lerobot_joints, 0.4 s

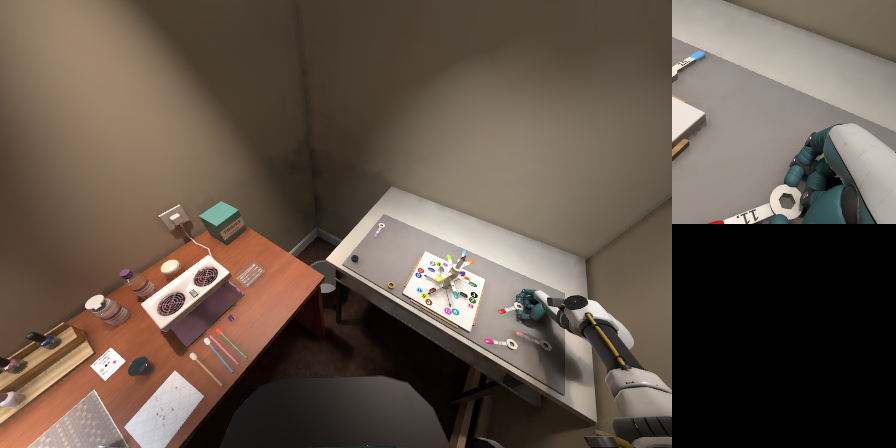R joints 1 52 56 89 -36 -10, 387 -611 785, 20 37 -91, 87 -50 -1, 13, tips 18 26 106, 18 66 107, 6 44 71, -10 40 63, -21 39 57. Torso joints 411. Base. Camera 75 -8 1516, 70 -1 -71, -2 -100 0
{"j1.pos": 1.5, "j2.pos": 52.5, "j3.pos": 56.5, "j4.pos": 88.9, "j5.pos": -35.6, "j6.pos": -9.8, "grip.pos": 14, "thumb_x.pos": 17.5, "thumb_y.pos": 26.5, "thumb_z.pos": 105.7, "index_x.pos": 18.0, "index_y.pos": 65.7, "index_z.pos": 107.1, "middle_x.pos": 6.5, "middle_y.pos": 43.5, "middle_z.pos": 71.4, "ring_x.pos": -9.9, "ring_y.pos": 40.1, "ring_z.pos": 63.5, "little_x.pos": -21.3, "little_y.pos": 39.0, "little_z.pos": 57.0, "t1.pos": 411.4, "forward.pos": 0.0, "left.pos": 0.0, "turn_left.pos": 0.0}

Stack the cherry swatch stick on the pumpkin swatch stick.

{"j1.pos": -2.3, "j2.pos": 55.2, "j3.pos": 61.8, "j4.pos": 88.4, "j5.pos": -34.4, "j6.pos": -4.3, "grip.pos": 10, "thumb_x.pos": 17.3, "thumb_y.pos": 27.9, "thumb_z.pos": 105.2, "index_x.pos": 18.5, "index_y.pos": 62.2, "index_z.pos": 106.7, "middle_x.pos": 6.3, "middle_y.pos": 43.6, "middle_z.pos": 66.6, "ring_x.pos": -9.8, "ring_y.pos": 41.0, "ring_z.pos": 58.8, "little_x.pos": -20.8, "little_y.pos": 40.2, "little_z.pos": 53.6, "t1.pos": 411.4, "forward.pos": -0.2, "left.pos": 0.1, "turn_left.pos": 0.0}
